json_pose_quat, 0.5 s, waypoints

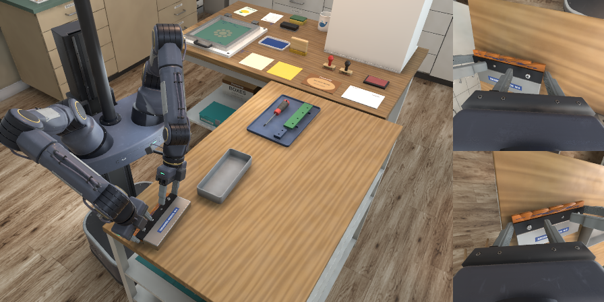R 532 -241 39, -12 35 -93, -29 88 37, 66. L 485 -101 39, 11 -35 -93, -29 88 -37, 66. Camera 1221 -571 996, -53 53 -66, 71 71 1
{"right": {"position": [0.532, -0.241, 0.039], "rotation": [0.031, 0.157, -0.970, -0.184], "gripper": 0.066}, "left": {"position": [0.485, -0.101, 0.039], "rotation": [0.029, -0.156, 0.970, -0.186], "gripper": 0.066}}

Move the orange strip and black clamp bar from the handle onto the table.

{"right": {"position": [0.530, -0.238, 0.045], "rotation": [0.029, 0.153, -0.969, -0.191], "gripper": 0.065}, "left": {"position": [0.486, -0.104, 0.045], "rotation": [0.029, -0.155, 0.970, -0.186], "gripper": 0.065}}
